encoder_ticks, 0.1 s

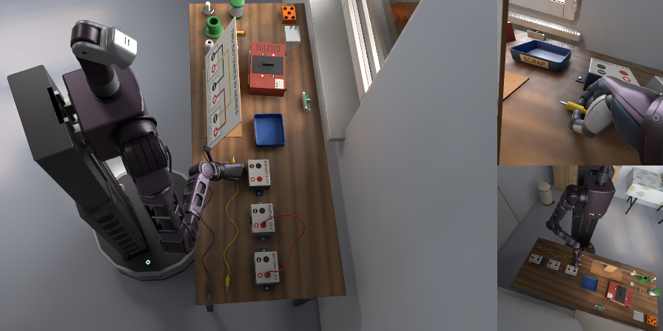R joints -3 34 -54 104 149 53 -65, 360 -92 -2, 28 38 -88, 87 -50 6, 2, tips 16 26 90, 16 45 91, 6 37 61, -8 34 54, -18 33 49. Torso joints 727. Base. Camera 57 -622 1503, 22 31 -92, 90 -43 7
2014,2432,1439,3233,3745,2657,1313,2,16,26,90,16,45,91,6,37,61,-8,34,54,-18,33,49,727,0,0,2048

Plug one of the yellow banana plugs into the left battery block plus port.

2015,2431,1439,3229,3743,2655,1314,0,19,53,72,22,22,70,6,37,58,-8,34,52,-17,33,48,726,0,0,2048
